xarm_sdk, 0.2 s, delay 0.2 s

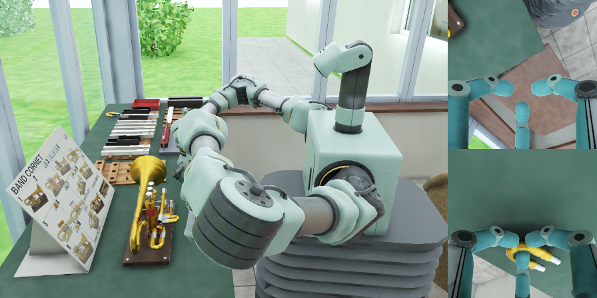R 466 -320 15, -9 -18 -98, 56 -82 11, 13, tips 0 -14 132, 12 6 132, -14 8 132. L 339 219 217, 0 0 -100, -98 -17 0, 26, tips 0 21 133, 18 -10 133, -18 -10 133. Base. Camera 224 880 735, 10 -90 -43, -99 -11 0
right.set_servo_cartesian([466.1, -319.9, 14.7, 173.8, 10.0, 33.2])
right.set_gripper_position(77)
right.move_thumb(0.0, -13.6, 131.9)
right.move_index(12.1, 6.0, 131.9)
right.move_middle(-13.8, 8.3, 132.4)
left.set_servo_cartesian([339.0, 218.6, 217.0, 179.9, -0.2, -79.9])
left.set_gripper_position(153)
left.move_thumb(0.0, 21.2, 132.6)
left.move_index(17.8, -10.3, 132.7)
left.move_middle(-17.9, -10.5, 132.6)
base.move(0.0, 0.0, 0.0)

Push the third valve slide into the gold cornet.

right.set_servo_cartesian([469.9, -309.5, 98.8, 174.2, 5.2, 0.2])
right.set_gripper_position(0)
right.move_thumb(0.0, -11.4, 131.0)
right.move_index(8.1, 6.0, 129.9)
right.move_middle(-8.8, 4.3, 129.5)
left.set_servo_cartesian([338.6, 218.7, 217.1, 179.9, -0.2, -79.9])
left.set_gripper_position(151)
left.move_thumb(0.0, 20.8, 132.5)
left.move_index(17.7, -10.4, 132.5)
left.move_middle(-18.1, -10.3, 132.6)
